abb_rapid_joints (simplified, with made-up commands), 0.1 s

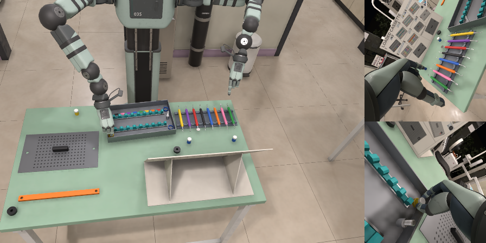R joints 101 30 37 97 17 25 -42, 553 -174 32, 2 0 -100, 98 19 2, 5, tips 13 27 104, 13 53 105, 6 37 55, -8 36 48. L joints 105 94 71 122 50 8 -86, 416 367 151, 1 2 -100, -94 34 0, 61, tips 13 11 103, 13 -88 104, 5 -37 63, -8 -34 55. Torso joints 833. Base. Camera 1339 -84 1048, -62 17 -77, 14 98 11
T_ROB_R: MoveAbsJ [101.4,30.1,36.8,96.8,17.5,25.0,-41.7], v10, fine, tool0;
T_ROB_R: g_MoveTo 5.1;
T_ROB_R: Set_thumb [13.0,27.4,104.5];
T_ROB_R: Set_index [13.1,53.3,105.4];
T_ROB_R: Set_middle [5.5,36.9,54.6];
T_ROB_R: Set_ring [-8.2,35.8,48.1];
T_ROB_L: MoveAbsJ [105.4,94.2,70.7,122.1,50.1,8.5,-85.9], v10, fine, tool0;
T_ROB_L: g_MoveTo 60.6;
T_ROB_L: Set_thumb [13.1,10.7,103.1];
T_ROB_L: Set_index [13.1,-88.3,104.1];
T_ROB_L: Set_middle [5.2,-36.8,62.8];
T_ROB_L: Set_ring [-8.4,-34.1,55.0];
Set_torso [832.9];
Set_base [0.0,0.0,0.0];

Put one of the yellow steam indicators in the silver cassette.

T_ROB_R: MoveAbsJ [101.3,30.1,36.8,96.6,17.5,24.9,-41.7], v10, fine, tool0;
T_ROB_R: g_MoveTo 0.0;
T_ROB_R: Set_thumb [14.0,31.4,103.5];
T_ROB_R: Set_index [14.1,48.3,104.4];
T_ROB_R: Set_middle [5.5,36.9,54.5];
T_ROB_R: Set_ring [-8.2,35.8,48.0];
T_ROB_L: MoveAbsJ [104.9,92.5,70.1,120.1,48.8,8.0,-86.5], v80, fine, tool0;
T_ROB_L: g_MoveTo 55.1;
T_ROB_L: Set_thumb [13.1,2.7,104.1];
T_ROB_L: Set_index [13.1,-84.3,105.1];
T_ROB_L: Set_middle [5.1,-36.7,62.4];
T_ROB_L: Set_ring [-8.4,-34.1,55.1];
